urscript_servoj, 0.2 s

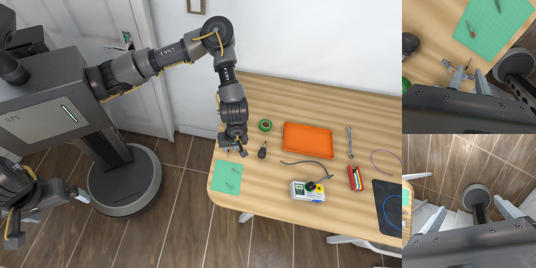R joints 153 -11 -132 90 -27 61 -157, 455 36 321, 0 0 -100, 0 -100 0, 110. L joints -26 114 2 106 -60 13 -80, 377 588 55, 0 0 -100, -27 -96 0, 28. Torso joints 687. Camera 692 319 893, -45 19 -87, 40 92 0
servoj([2.6709, -0.1924, -2.3089, 1.5721, -0.4743, 1.0636, -2.7353]) # right
rq_move(0) # right
servoj([-0.4554, 1.9810, 0.0426, 1.8522, -1.0513, 0.2329, -1.3986]) # left
rq_move(190) # left
set_torso([0.687])

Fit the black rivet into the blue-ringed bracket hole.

servoj([-0.4930, 1.9902, 0.0353, 1.8428, -1.0025, 0.2264, -1.5861]) # left
